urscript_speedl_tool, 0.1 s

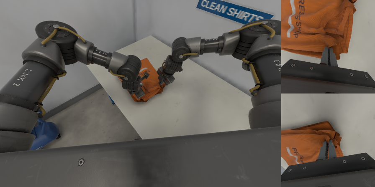R 142 549 432, -11 98 17, 53 21 -82, 6. L -11 542 354, 13 92 38, 52 26 -81, 3. Base. Head -5 58. Camera 645, 0 85 53, 100 0 0

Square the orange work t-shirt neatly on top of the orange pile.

speedl(in_tool([0.002, 0.003, -0.017, 0.00, 0.00, 0.00]), a=5) # right
rq_move(239) # right
speedl(in_tool([-0.002, 0.003, -0.008, -0.02, 0.01, 0.04]), a=5) # left
rq_move(253) # left
set_base([0.000, 0.000, 0.00])
set_head([0.00, 0.00])
